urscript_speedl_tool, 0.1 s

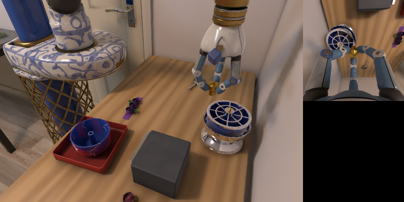R 146 266 393, -1 100 1, -56 -1 83, 21, tips 0 -18 146, 16 9 146, -17 10 146. Base. Camera 1256, -2 62 78, 100 3 0

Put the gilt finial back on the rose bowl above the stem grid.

speedl(in_tool([-0.093, -0.111, -0.003, -0.03, 0.01, -0.25]), a=5)
rq_move(243)
set_thumb([0.000, 0.000, 0.000])
set_index([0.000, 0.000, 0.000])
set_middle([0.000, 0.000, 0.000])
set_base([0.000, 0.000, 0.00])
